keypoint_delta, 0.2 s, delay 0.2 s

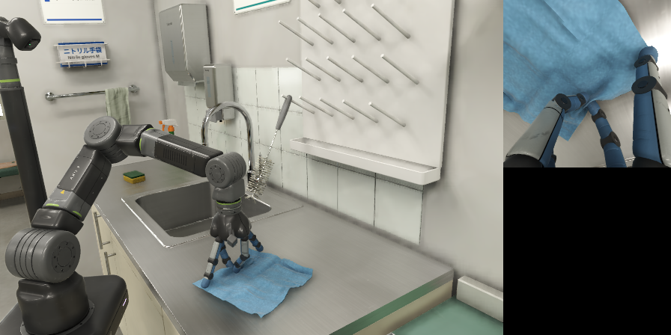R -73 502 870, 0 100 0, -77 0 64, 0, tips 0 -7 147, 99 0 142, 0 9 147, -103 0 139. Camera 518, -2 28 96, 100 6 0

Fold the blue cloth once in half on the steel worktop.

R502486499t500515491i500500500m500478487r507500504
